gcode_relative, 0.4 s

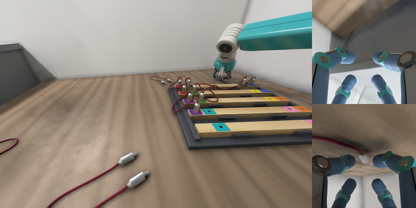R 708 -366 35, 57 -41 -71, 82 27 50, 34, tips 0 -24 123, 24 0 123, 0 24 123, -24 0 124. L 464 459 212, 52 23 -82, -81 -16 -56, 34, tips 0 24 123, 24 0 123, 0 -24 123, -24 0 123. Base. Head -3 32. Camera 167 -5 199, 85 -4 -52, -5 -100 0

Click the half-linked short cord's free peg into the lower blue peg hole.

T1 G91 G1 X8.1 Y-6.3 Z-11.6 A0.0 B0.0 C0.0 S34.2
T2 G91 G1 X0.0 Y0.0 Z0.0 A0.0 B0.0 C0.0 S34.7
